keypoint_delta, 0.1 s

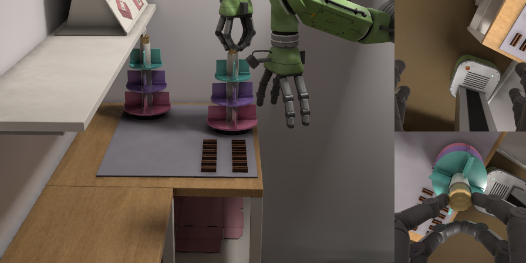R 108 455 1780, 1 100 0, 89 -1 45, 23, tips 18 -19 146, 18 20 146, -18 5 142, -18 -5 142. L 186 489 1337, 0 100 0, -36 0 93, 126, tips 18 74 147, 18 -74 147, -18 -74 147, -18 74 147. Base. Camera 721, 0 37 93, 100 1 0

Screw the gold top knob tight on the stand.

R492501498510499521488500480t501519493i500473489m500489495r500511495 L500500500 B500500500
